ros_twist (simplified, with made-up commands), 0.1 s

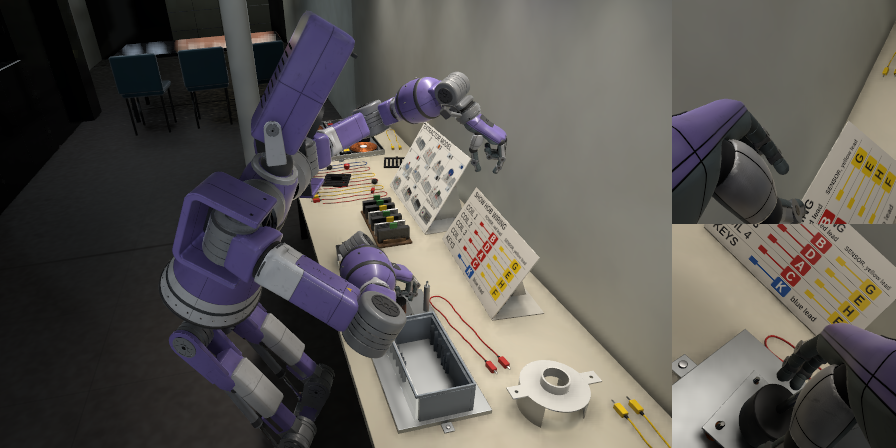R 334 117 70, 2 0 -100, 80 59 2, 63, tips 15 7 124, 24 85 125, 6 85 125, -10 40 65. L 539 328 367, 0 0 -100, -99 14 0, 16, tips 15 -25 124, 15 -69 125, 7 -43 74, -10 -40 66. Base. Camera 494 -888 883, -26 83 -49, 96 26 -6

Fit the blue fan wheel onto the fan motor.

right_twist: {linear: {x: -0.001, y: 0.001, z: 0.097}, angular: {x: 0.00, y: 0.00, z: 0.00}}
right_gripper: {position: 0.063}
right_thumb: {thumb_x: 0.000, thumb_y: 0.000, thumb_z: 0.000}
right_index: {index_x: 0.000, index_y: 0.000, index_z: 0.000}
right_middle: {middle_x: 0.000, middle_y: 0.000, middle_z: 0.000}
right_ring: {ring_x: 0.000, ring_y: 0.000, ring_z: 0.000}
left_twist: {linear: {x: 0.000, y: 0.000, z: 0.000}, angular: {x: 0.00, y: 0.00, z: 0.00}}
left_gripper: {position: 0.015}
left_thumb: {thumb_x: 0.000, thumb_y: 0.000, thumb_z: 0.000}
left_index: {index_x: 0.000, index_y: 0.000, index_z: 0.000}
left_middle: {middle_x: 0.000, middle_y: 0.000, middle_z: 0.000}
left_ring: {ring_x: 0.000, ring_y: 0.000, ring_z: 0.000}
cmd_vel: {linear: {x: 0.000, y: 0.000}, angular: {z: 0.00}}
